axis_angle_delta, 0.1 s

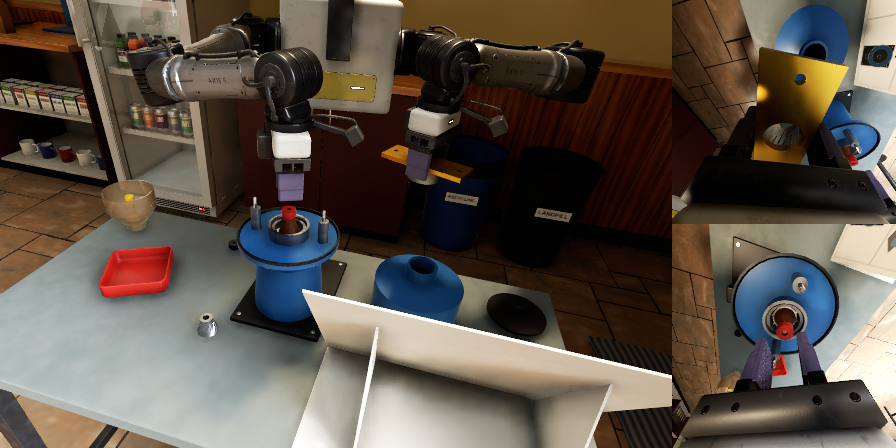R 591 -55 254, -1 0 -100, 97 25 -1, 32. L 510 179 275, 0 0 -100, 82 -58 0, 58. Camera 1156 25 552, -84 0 -54, -4 100 6

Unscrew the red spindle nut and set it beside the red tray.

right position: 0.1 0.0 -0.3; rotation: 0.21 -0.34 -0.92 1.3
left position: 0.0 0.0 0.1; gripper: 4.7
